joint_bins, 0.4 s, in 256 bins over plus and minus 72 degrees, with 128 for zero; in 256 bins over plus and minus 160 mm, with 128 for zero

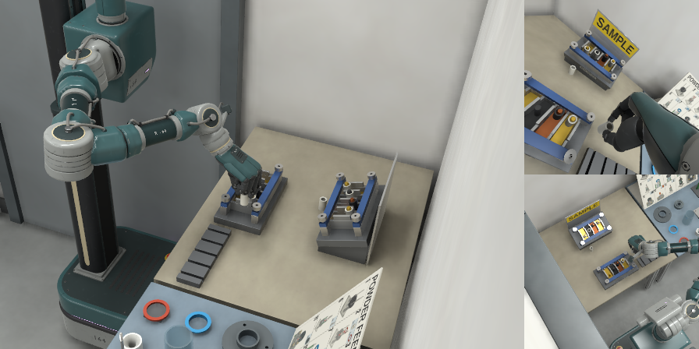R joints 98 66 -103 126 54 -67 70, 500 -191 136, 1 0 -100, 100 0 1, 6, tips 15 33 124, 16 63 125, 7 45 63, -10 42 56, -22 42 51. Torso joints 632. Base. Camera 909 -1338 1170, -24 74 -63, 94 34 5

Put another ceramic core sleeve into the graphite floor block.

126 101 129 130 124 113 155 0 128 128 128 128 128 128 128 128 128 128 128 128 128 128 128 129 128 128 128
